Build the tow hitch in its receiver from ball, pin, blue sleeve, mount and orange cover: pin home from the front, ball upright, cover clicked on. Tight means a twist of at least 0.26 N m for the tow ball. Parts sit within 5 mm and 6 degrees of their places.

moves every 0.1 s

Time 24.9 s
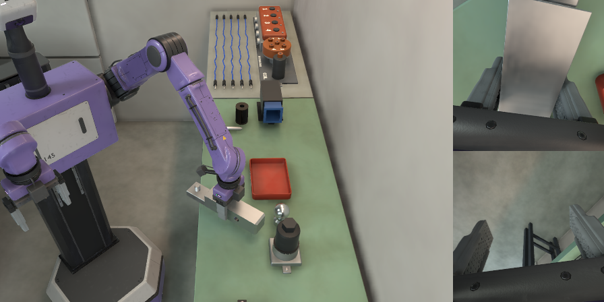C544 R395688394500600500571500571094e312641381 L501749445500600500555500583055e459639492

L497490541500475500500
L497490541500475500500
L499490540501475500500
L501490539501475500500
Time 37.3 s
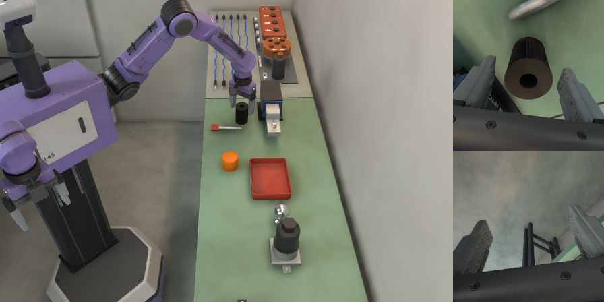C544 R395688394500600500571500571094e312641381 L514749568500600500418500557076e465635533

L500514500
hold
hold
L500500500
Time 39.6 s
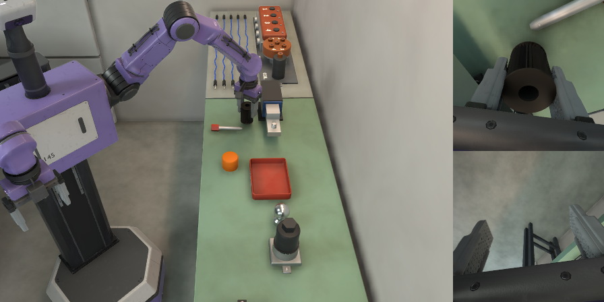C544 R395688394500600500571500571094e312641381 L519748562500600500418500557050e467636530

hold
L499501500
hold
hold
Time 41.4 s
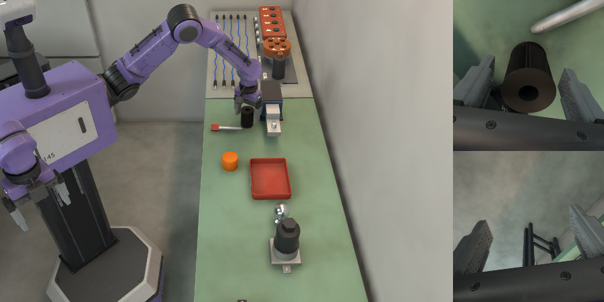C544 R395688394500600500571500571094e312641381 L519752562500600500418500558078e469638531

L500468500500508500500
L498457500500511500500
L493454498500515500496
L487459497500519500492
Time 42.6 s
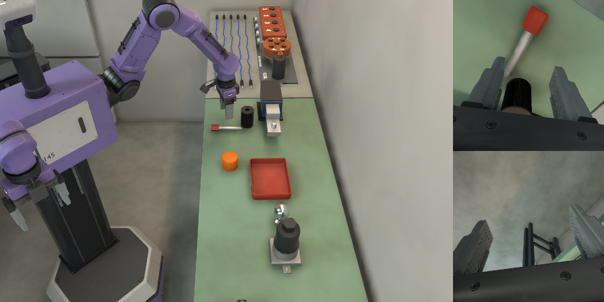C544 R395688394500600500571500571094e312641381 L499743557501600500470500595055e454624525

L466520491500522500500e495497503
L470518492500520501500
L477514494500515501500
L483510495500511501500
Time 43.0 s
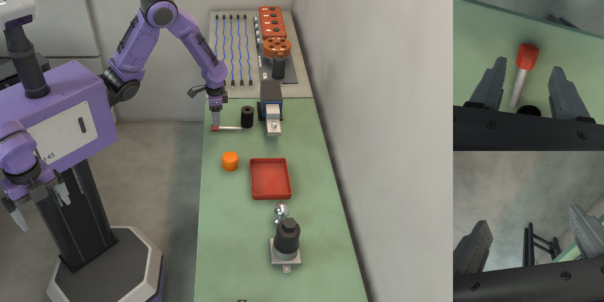C544 R395688394500600500571500571094e312641381 L488749554500600500494500600052e452624526

L491505497500506500500
hold
L499500500
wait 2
L500500500
L500501500
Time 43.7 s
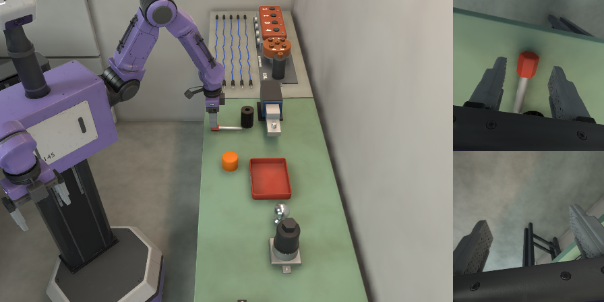C544 R395688394500600500571500571094e312641381 L486750553500600500498500600052e452623528

L500506500500501500500
L500512500
L500519500
L500524500500501500500
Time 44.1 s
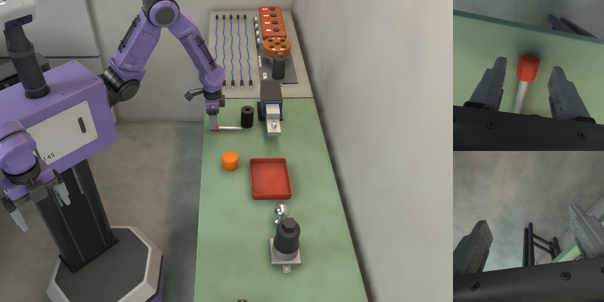C544 R395688394500600500571500571094e312641381 L486753553500600500499500600052e454625529

L500523500
L500519500
L500511500
hold
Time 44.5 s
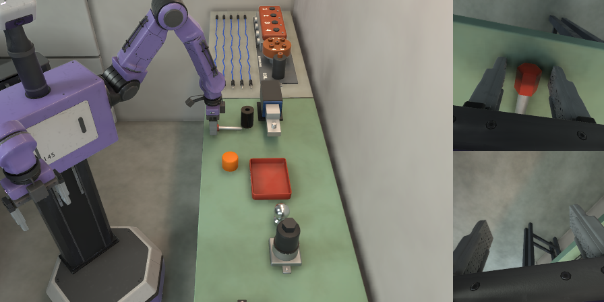C544 R395688394500600500571500571094e312641381 L486760553500600500500500600052e458629533

hold
hold
L500500500500500500460
L500500500500500500460
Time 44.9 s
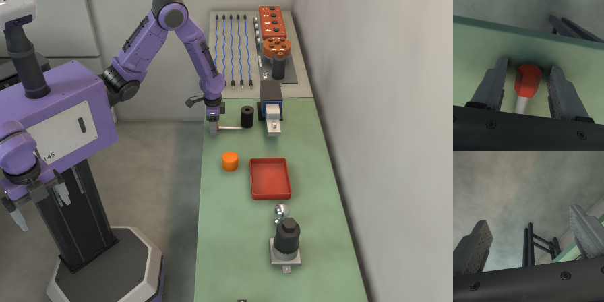C544 R395688394500600500571500571094e312641381 L486761553500600500500500600034e459629533

L500500500500500500460
L500500500500500500473
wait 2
L500492500
L500483500
L500468500
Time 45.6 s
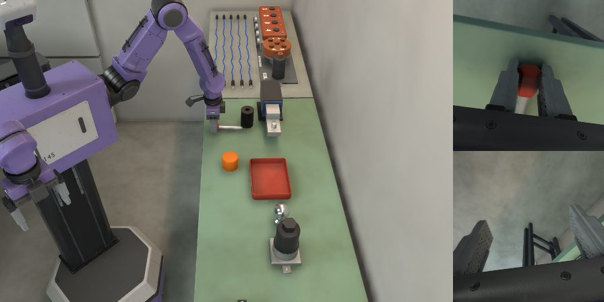C544 R395688394500600500571500571094e312641381 L486759553500600500500500600027e457628532

L500455500500500499500e469478474
L500443501e464477461
L501438504500500498500e465482451
L506443516e480492456
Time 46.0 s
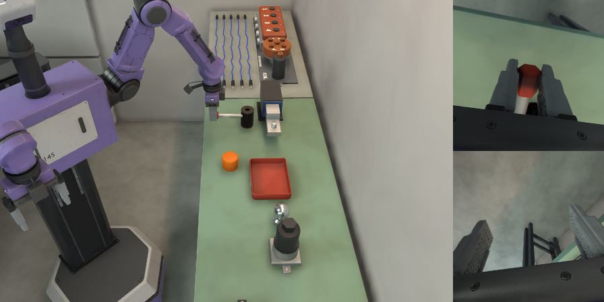C544 R395688394500600500571500571094e312641381 L486742554501600500500500600027e447621521

L513455531500500498500e500503470
L520475547e521512496
L524494556500500498500e531515520
L523515556500500498500e535518537
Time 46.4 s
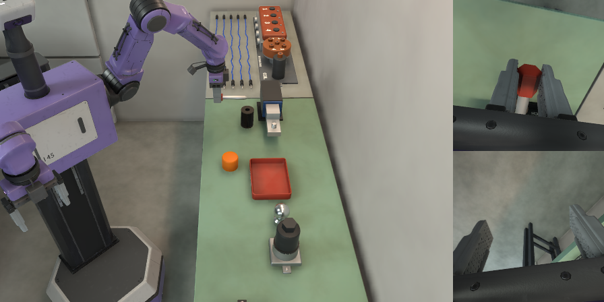C544 R395688394500600500571500571094e312641381 L492731566503600500500500600027e449622517

L520529548
L517537531501500498500
L517537515501500498500
L519527504
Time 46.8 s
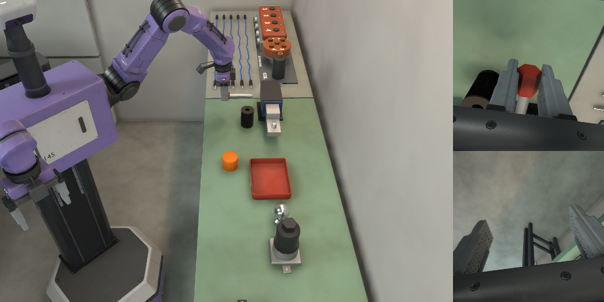C544 R395688394500600500571500571094e312641381 L498742579504600500500500600027e460629529

L519515500
L515505500
hold
L502500500500500499500
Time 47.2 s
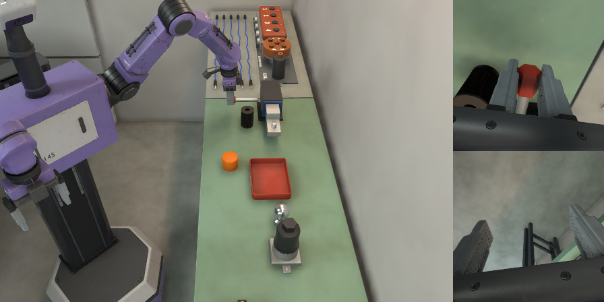C544 R395688394500600500571500571094e312641381 L503746579505600500500500600027e463632531

L500499499
hold
hold
L501499500
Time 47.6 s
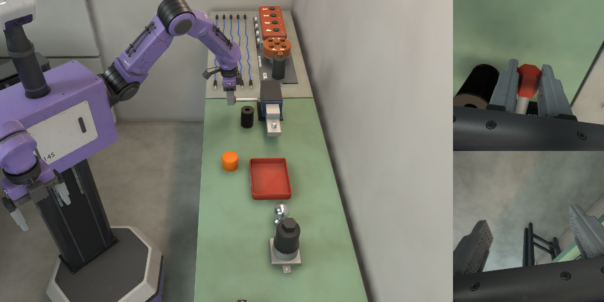C544 R395688394500600500571500571094e312641381 L503746579505600500500500600027e463632531

L503499500
L505499500
L507499499
L507499499
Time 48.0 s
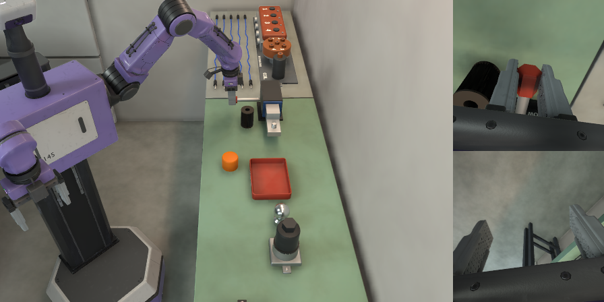C544 R395688394500600500571500571094e312641381 L505745579505600500500500600027e464633531

L507499499
L507499500
L507499500500500499500
L507499500
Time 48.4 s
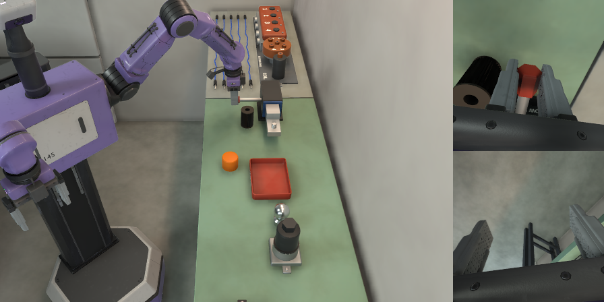C544 R395688394500600500571500571094e312641381 L507745579505600500500500600027e465634531

L507499500
L507499500
L507499500
L507499500
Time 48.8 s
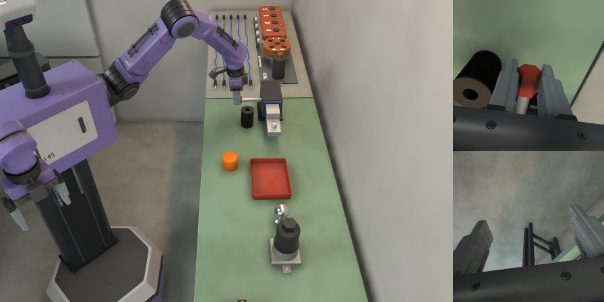C544 R395688394500600500571500571094e312641381 L509745579506600500500500600027e465634531

L507499500
L506499500
hold
hold
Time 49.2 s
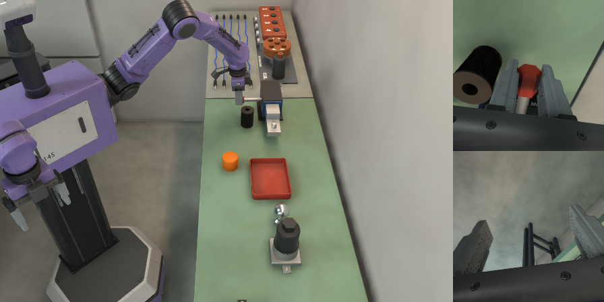C544 R395688394500600500571500571094e312641381 L512745579506600500500500600027e466635531

hold
hold
L507499500
L515499500
L522499500
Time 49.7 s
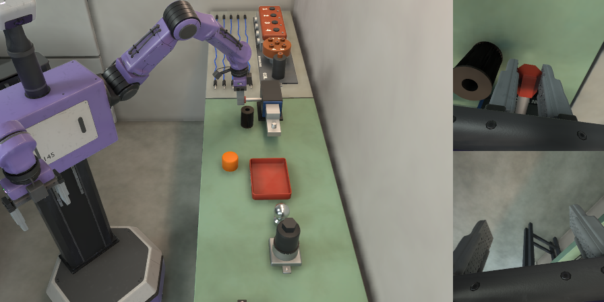C544 R395688394500600500571500571094e312641381 L514745579505600500500500600027e467636531

L526500500
L527499500
L527499500
L525499500
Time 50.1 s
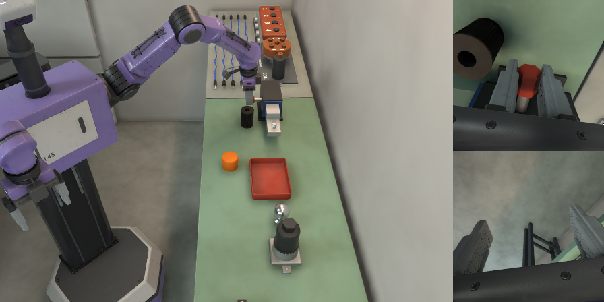C544 R395688394500600500571500571094e312641381 L523745579506600500500500600027e470640532

L523499500
L518499501
L514499500
L508499500
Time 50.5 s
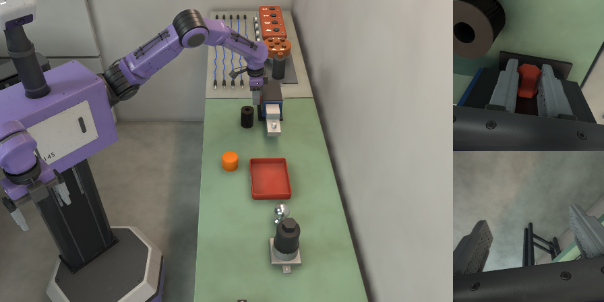C544 R395688394500600500571500571094e312641381 L529745579506600500500500600027e473643533

L504500500500500500524
L502499500
hold
hold
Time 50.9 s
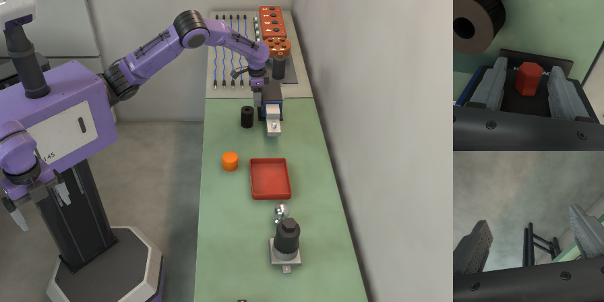C544 R395688394500600500571500571094e312641381 L530745579505600500500500600051e473644533

hold
hold
hold
L500492500
L500482500e496494493
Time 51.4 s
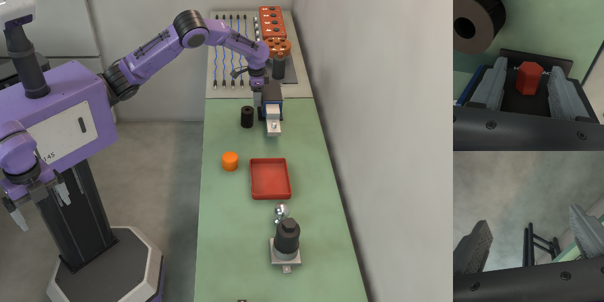C544 R395688394500600500571500571094e312641381 L530745579506600500500500600051e473644533

L500467500
L499456498500500500503
L500446492
L501445483500500501500
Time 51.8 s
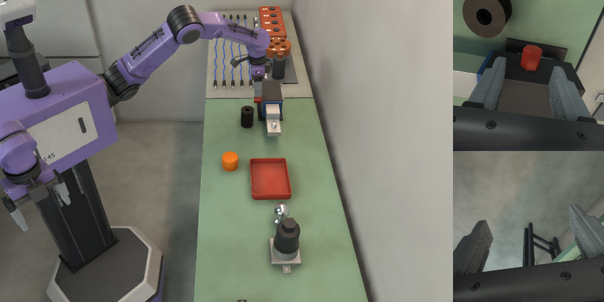C544 R395688394500600500571500571094e312641381 L530730577506600500500500600054e469639530

L503458465
L504477448500500501504
L506494436500500501500e492493460
L506502432500500501500
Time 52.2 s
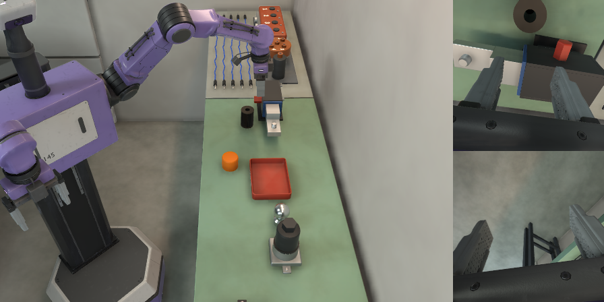C544 R395688394500600500571500571094e312641381 L531722561505600500500500600058e464633521

L507506431
L506507431500500501503
L506507431
L506506431
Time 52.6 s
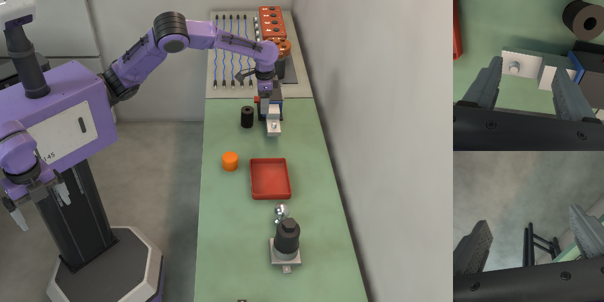C544 R395688394500600500571500571094e312641381 L533724538504600501500499600061e462633508

L506506431499500501500e493507467
L506506431499500501503
L506506431
L506506431
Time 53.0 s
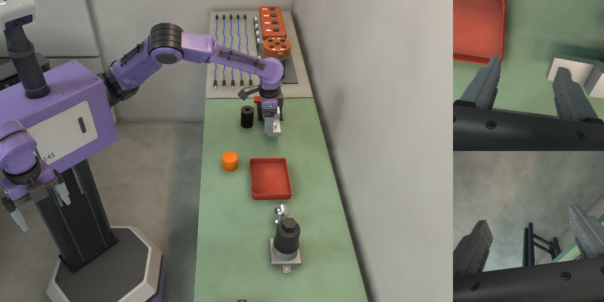C544 R395688394500600500571500571094e312641381 L535726516503600500500500600064e460636497

L506506431500500501500
L506506431500500501503
L506506431e499517475
L506506431e499519476
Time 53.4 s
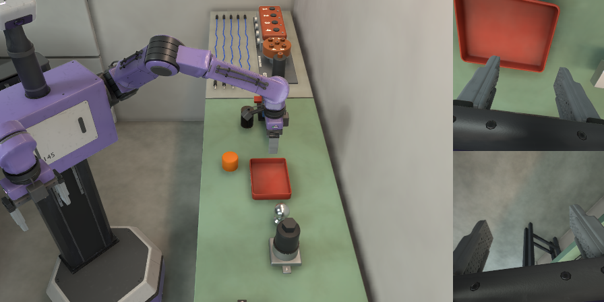C544 R395688394500600500571500571094e312641381 L537728496502600501499499600067e458640489

L506506431499500501500e501521478
L506506431499500501503
L506506432
L506507431
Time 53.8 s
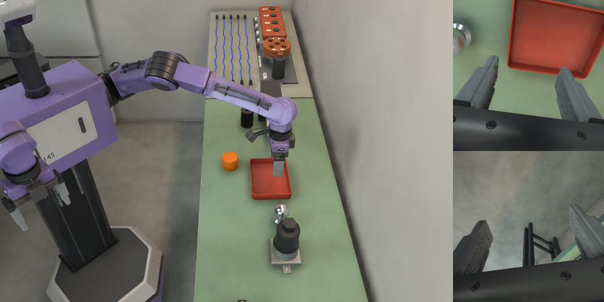C544 R395688394500600500571500571094e312641381 L539730470501600501499499600070e459648482

L506507432
L506507433499501500503
L506509439
L505511448499500501500
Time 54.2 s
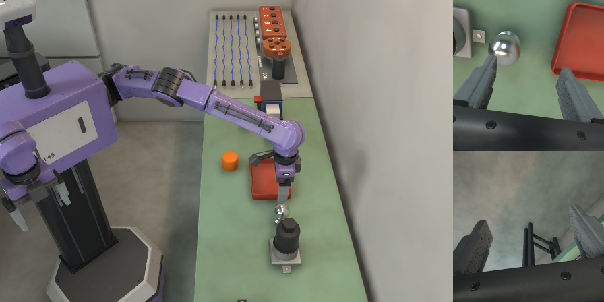C544 R395688394500600500571500571094e312641381 L541732448501600501500499600073e463658478

L504515465
L502517481
L501513493
L500507498
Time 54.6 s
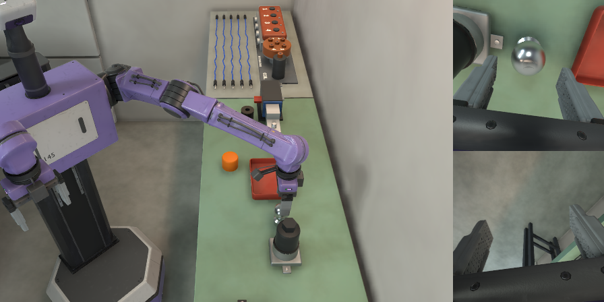C544 R395688394500600500571500571094e312641381 L541737441500600500499500600073e467668478

hold
hold
hold
L501509500
L501518501
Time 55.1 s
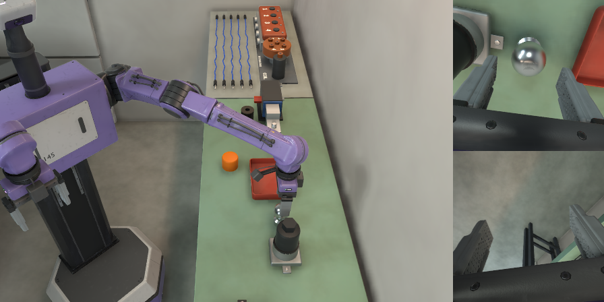C544 R395688394500600500571500571094e312641381 L541738441500600500500500600073e467668478

L501531501
L501537501
L500536500
L500529500
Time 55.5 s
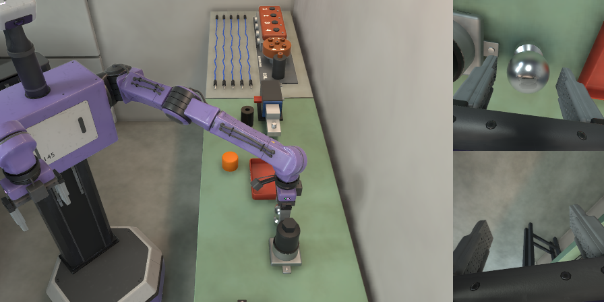C544 R395688394500600500571500571094e312641381 L542749442500600500500500600073e469674478

L500518500
hold
hold
hold
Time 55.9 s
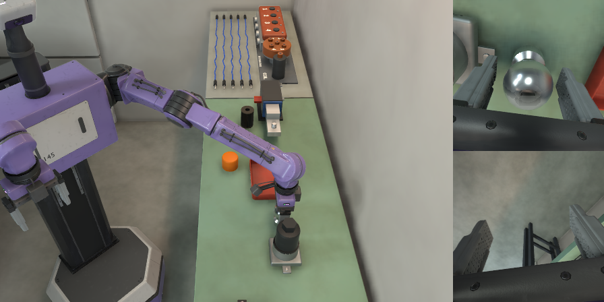C544 R395688394500600500571500571094e312641381 L542753442500600500500500600073e469677478

L500500500501500500460
L500499500501500500460
L500500500500500500460
L500500500500500500460
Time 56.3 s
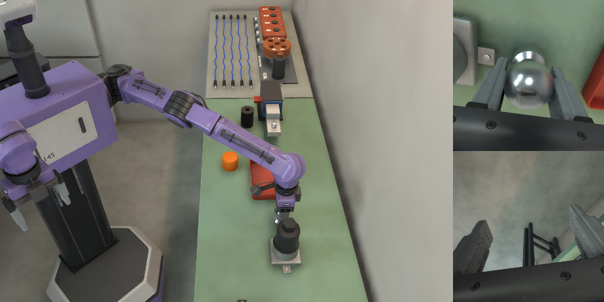C544 R395688394500600500571500571094e312641381 L542753442500600500500500600049e469677478

L500500500500500500490
L500500500500500500490
L500500500500500500490
hold
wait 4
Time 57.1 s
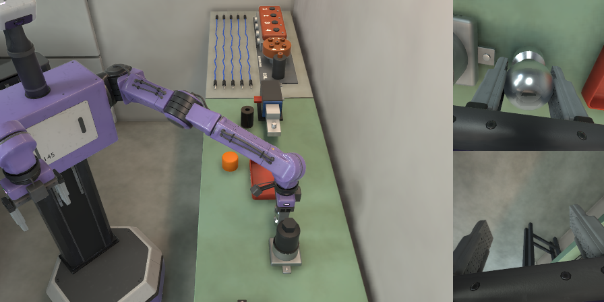C544 R395688394500600500571500571094e312641381 L542753442500600500500500600049e469677478

L500491500
L500482502e495488497
L500468510e491474497
L499459522
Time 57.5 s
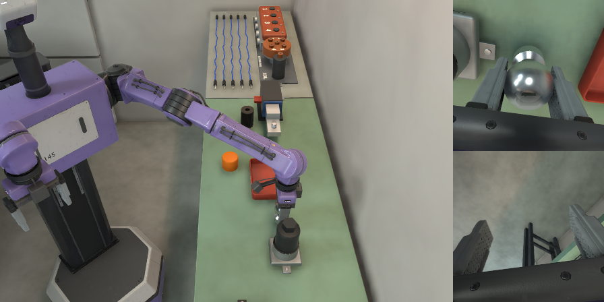C544 R396688394500600500571500571094e312641381 L542748443500600501499499600049e468674477

L499459541
L499467556
L500476567
L501482571500500500500
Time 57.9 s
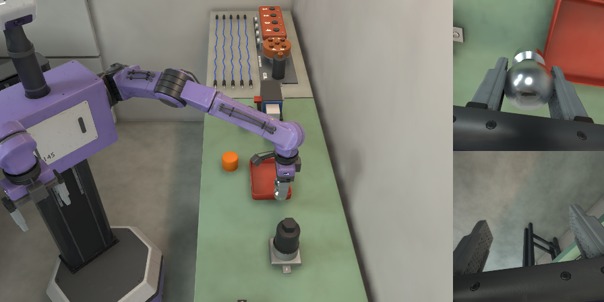C544 R395688394500600500571500571094e312641381 L542738460500600500500500600049e464659479

L500483572e496469517
L500483572e498473519
L499483571e500477520
L500483571
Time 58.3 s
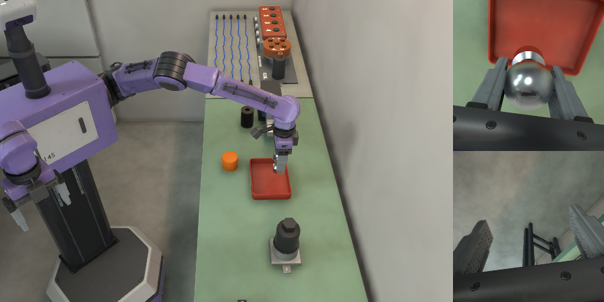C544 R395688394500600500571500571094e312641381 L542734481500600500500500600049e464650485

L500484571
L500484571
L500484571
L500484571
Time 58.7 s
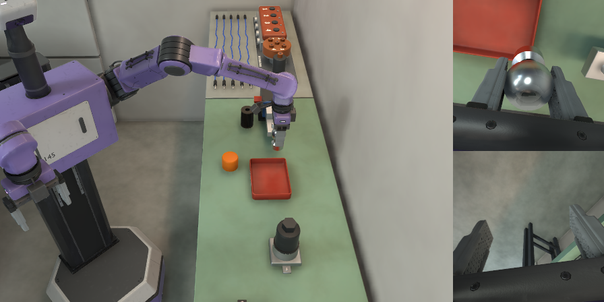C544 R395688394500600500571500571094e312641381 L543729507500600500500500600049e465644494

L500484570e507491530
L500485569e508493530
L500489563e508497528
L500494555e509499526
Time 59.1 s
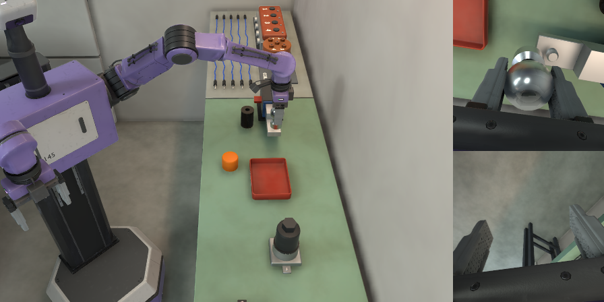C544 R395688394500600500571500571094e312641381 L543726530500600500500500600049e468641505

L499504537
L499510520
L499510507
hold
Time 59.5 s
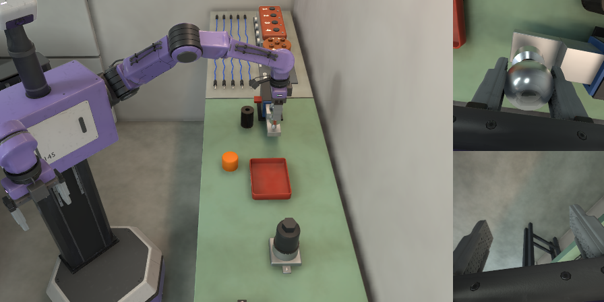C544 R395688394500600500571500571094e312641381 L544729537500600500500500600049e470642509

hold
hold
hold
hold
hold
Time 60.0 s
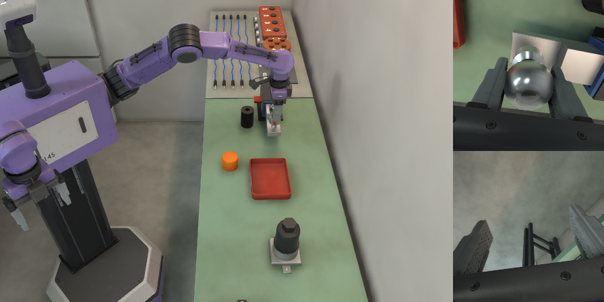C544 R395688394500600500571500571094e312641381 L544729537500600500500500600049e471643509

L498497500
hold
hold
hold
hold
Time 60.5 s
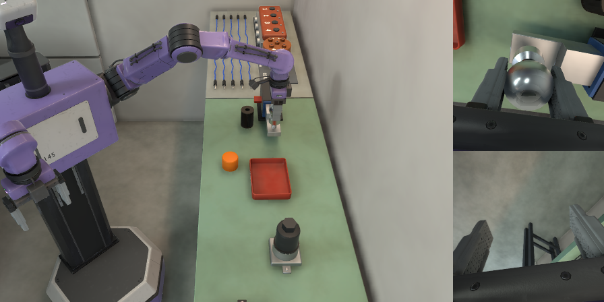C544 R395688394500600500571500571094e312641381 L543729537500600500500500600049e470642509

L499501499
L499506498
L498509499499500500500
L499510499
